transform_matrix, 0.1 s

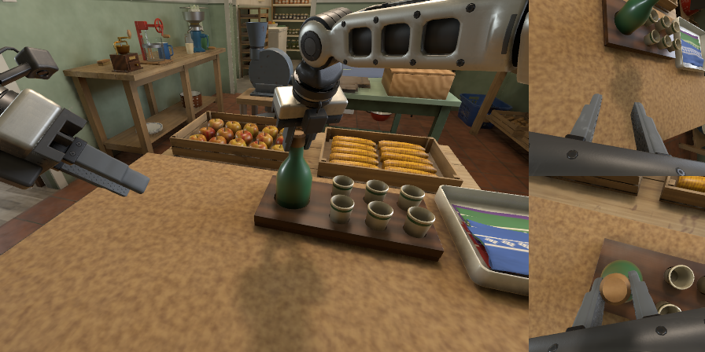R 584 80 945, 37 20 -91, 46 -89 0, 30. L 328 249 987, 43 -52 -74, -27 -85 45, 38. Base. Head 15 33. Camera 125 23 1164, 81 22 -54, 26 -97 0
right matrix: 0.804 0.463 0.373 0.584 0.420 -0.886 0.195 0.080 0.421 0.000 -0.907 0.945; gripper: 0.030
left matrix: 0.864 -0.267 0.426 0.328 -0.004 -0.851 -0.525 0.249 0.503 0.452 -0.737 0.987; gripper: 0.038
base: 0.000 0.000 0.000
head: 0.263 0.575

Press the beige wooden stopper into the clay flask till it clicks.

right matrix: 0.810 0.465 0.358 0.583 0.425 -0.885 0.188 0.080 0.404 0.000 -0.915 0.939; gripper: 0.000
left matrix: 0.865 -0.266 0.425 0.329 -0.004 -0.851 -0.525 0.250 0.502 0.452 -0.737 0.987
